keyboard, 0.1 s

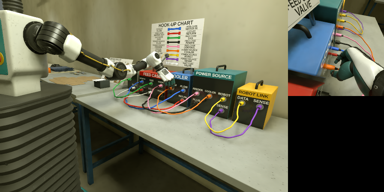R 189 241 1110, 25 87 42, 62 19 -76, 13, tips 15 27 124, 15 67 125, 7 43 69, -10 40 63, -21 39 56. Base. Camera 377, 1 28 96, 100 -3 0

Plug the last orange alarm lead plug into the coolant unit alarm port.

> a4 r7 s4 k1 q3 x1 ring 0 0 1
